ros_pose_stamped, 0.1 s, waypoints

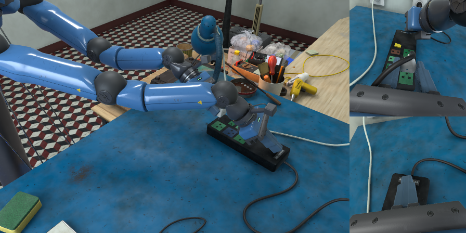R 880 -466 309, 69 -27 -67, -47 -88 -13, 0. L 745 -317 347, 59 -68 -44, -76 -65 0, 34. Camera 517 -1076 928, 9 78 -62, 99 -11 1
right_pose: {position: {x: 0.8800, y: -0.4664, z: 0.3093}, orientation: {x: 0.880, y: -0.246, z: 0.403, w: 0.041}}
right_gripper: {position: 0.0000}
left_pose: {position: {x: 0.7446, y: -0.3172, z: 0.3473}, orientation: {x: 0.772, y: -0.353, z: 0.480, w: 0.220}}
left_gripper: {position: 0.0338}

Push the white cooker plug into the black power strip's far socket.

right_pose: {position: {x: 0.8804, y: -0.4666, z: 0.3067}, orientation: {x: 0.881, y: -0.250, z: 0.400, w: 0.043}}
right_gripper: {position: 0.0002}
left_pose: {position: {x: 0.7449, y: -0.3175, z: 0.3465}, orientation: {x: 0.775, y: -0.353, z: 0.476, w: 0.220}}
left_gripper: {position: 0.0000}
